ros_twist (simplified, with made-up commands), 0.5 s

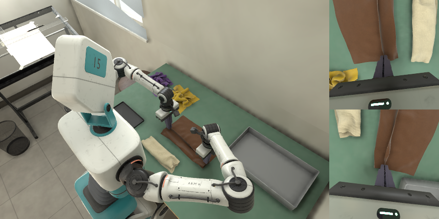R 396 -258 31, 0 0 -100, 100 1 0, 3. L 408 31 32, 0 0 -100, -100 -1 0, 2. Base. Camera -42 -533 1025, 40 52 -76, 74 -67 -7

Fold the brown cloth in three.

right_twist: {linear: {x: 0.006, y: 0.001, z: -0.021}, angular: {x: 0.00, y: 0.00, z: 0.00}}
right_gripper: {position: 0.004}
left_twist: {linear: {x: 0.008, y: 0.000, z: -0.023}, angular: {x: 0.00, y: 0.00, z: 0.00}}
left_gripper: {position: 0.003}
cmd_vel: {linear: {x: 0.000, y: 0.000}, angular: {z: 0.000}}
